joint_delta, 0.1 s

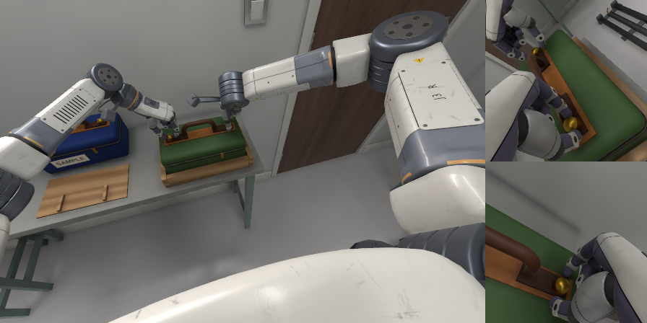R joints 99 31 -116 97 -125 62 -91, 626 -126 156, 0 -1 -100, 99 -14 0, 17, tips 15 25 124, 15 70 125, 6 43 74, -10 41 65, -22 39 59. L joints 74 23 -72 59 105 -76 -67, 628 74 157, 0 0 -100, 12 99 0, 8, tips 16 -31 124, 15 -64 125, 7 -44 67, -10 -40 60, -21 -40 54. Torso joints 731. Base. Camera 120 -22 633, 56 -18 -81, -30 -95 0

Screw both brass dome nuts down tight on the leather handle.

R512541480499536352300499t500500500i500499500m500500500r500500500l500500499 L529429482365542382294492t499493498i501507498m500499498r500499499l500499498 B500500500
